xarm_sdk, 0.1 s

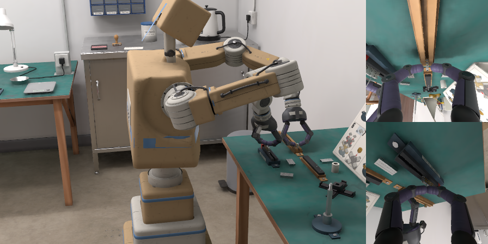R 383 -15 49, 28 34 -90, -76 64 0, 0, tips 0 -7 130, 0 5 131. L 504 -2 25, 0 -45 -90, 100 0 0, 13, tips 0 15 130, 0 -14 130. Base. Camera -156 -1520 729, 14 93 -35, 99 -16 -2
right.set_servo_cartesian([382.7, -15.1, 48.7, 179.7, 25.7, -130.2])
right.set_gripper_position(0)
right.move_thumb(0.0, -7.1, 130.2)
right.move_index(0.0, 5.3, 131.1)
left.set_servo_cartesian([504.1, -1.6, 24.7, 179.9, 26.5, 89.8])
left.set_gripper_position(86)
left.move_thumb(0.0, 15.2, 130.3)
left.move_index(0.0, -14.1, 130.2)
base.move(0.0, 0.0, 0.0)

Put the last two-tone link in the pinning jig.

right.set_servo_cartesian([382.4, -15.0, 44.3, 179.7, 25.8, -130.2])
right.move_thumb(0.0, 0.7, 125.0)
right.move_index(0.0, -7.6, 122.0)
left.set_servo_cartesian([504.1, -1.5, 24.8, 179.9, 26.4, 89.8])
left.move_thumb(0.0, 14.8, 129.9)
left.move_index(0.0, -13.5, 130.2)
base.move(0.1, -0.1, 0.0)
